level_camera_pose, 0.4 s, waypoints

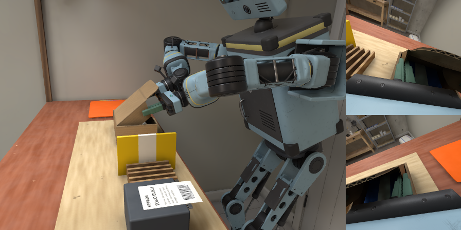R -138 262 1056, -88 43 -22, -19 10 98, 2. L -91 261 876, -90 31 -29, -33 -10 94, 2. Base. Camera 385, 1 29 96, 100 -3 0
R466565514412543478481510598002 L477565469410531471467490594002 B500500500

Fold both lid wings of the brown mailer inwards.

R466565514413543477480511597001 L477566469410532470466491594000
